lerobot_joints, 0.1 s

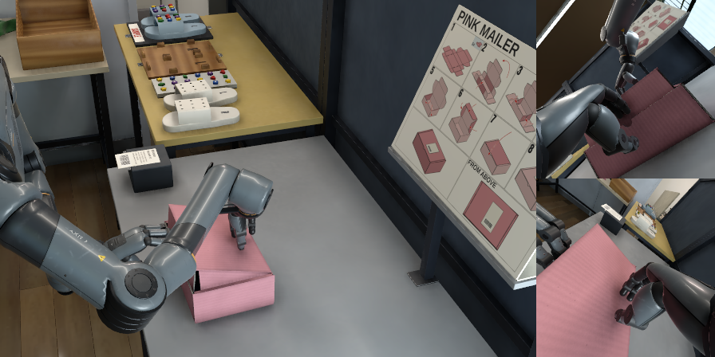R joints 41 43 -48 101 77 -62 -31, 550 -46 119, 1 0 -100, 17 99 0, 26, tips 16 25 123, 25 68 125, 6 68 125, -14 68 121. L joints 6 24 -81 97 -79 -82 105, 386 -31 86, 77 2 -64, -64 -2 -77, 45, tips 17 -15 123, 26 -76 125, 6 -78 124, -15 -79 121. Torso joints 719. Base. Camera 227 -1181 1053, 27 79 -55, 95 -32 1
{"right_j1.pos": 41.4, "right_j2.pos": 43.0, "right_j3.pos": -48.3, "right_j4.pos": 100.8, "right_j5.pos": 76.8, "right_j6.pos": -61.8, "right_j7.pos": -30.6, "right_grip.pos": 27, "right_thumb_x.pos": 16.4, "right_thumb_y.pos": 25.4, "right_thumb_z.pos": 123.4, "right_index_x.pos": 25.4, "right_index_y.pos": 67.8, "right_index_z.pos": 124.8, "right_middle_x.pos": 5.6, "right_middle_y.pos": 68.0, "right_middle_z.pos": 125.0, "right_ring_x.pos": -14.5, "right_ring_y.pos": 68.3, "right_ring_z.pos": 121.2, "left_j1.pos": 6.4, "left_j2.pos": 23.5, "left_j3.pos": -80.7, "left_j4.pos": 97.0, "left_j5.pos": -79.4, "left_j6.pos": -82.1, "left_j7.pos": 105.2, "left_grip.pos": 47, "left_thumb_x.pos": 17.1, "left_thumb_y.pos": -15.1, "left_thumb_z.pos": 123.3, "left_index_x.pos": 26.2, "left_index_y.pos": -75.8, "left_index_z.pos": 124.7, "left_middle_x.pos": 5.6, "left_middle_y.pos": -77.9, "left_middle_z.pos": 124.2, "left_ring_x.pos": -15.4, "left_ring_y.pos": -78.6, "left_ring_z.pos": 121.1, "t1.pos": 718.8, "forward.pos": 0.0, "left.pos": 0.0, "turn_left.pos": 0.0}

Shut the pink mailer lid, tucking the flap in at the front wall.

{"right_j1.pos": 41.2, "right_j2.pos": 43.0, "right_j3.pos": -48.4, "right_j4.pos": 100.8, "right_j5.pos": 76.9, "right_j6.pos": -61.8, "right_j7.pos": -30.8, "right_grip.pos": 27, "right_thumb_x.pos": 17.4, "right_thumb_y.pos": 24.6, "right_thumb_z.pos": 123.6, "right_index_x.pos": 25.6, "right_index_y.pos": 67.7, "right_index_z.pos": 124.8, "right_middle_x.pos": 5.6, "right_middle_y.pos": 67.9, "right_middle_z.pos": 125.0, "right_ring_x.pos": -14.5, "right_ring_y.pos": 68.2, "right_ring_z.pos": 121.2, "left_j1.pos": 6.3, "left_j2.pos": 23.5, "left_j3.pos": -80.6, "left_j4.pos": 97.1, "left_j5.pos": -79.1, "left_j6.pos": -82.0, "left_j7.pos": 105.0, "left_grip.pos": 48, "left_thumb_x.pos": 17.0, "left_thumb_y.pos": -16.7, "left_thumb_z.pos": 123.3, "left_index_x.pos": 26.2, "left_index_y.pos": -77.0, "left_index_z.pos": 124.6, "left_middle_x.pos": 5.6, "left_middle_y.pos": -77.1, "left_middle_z.pos": 124.3, "left_ring_x.pos": -15.2, "left_ring_y.pos": -77.2, "left_ring_z.pos": 121.1, "t1.pos": 718.7, "forward.pos": 0.0, "left.pos": 0.0, "turn_left.pos": 0.0}
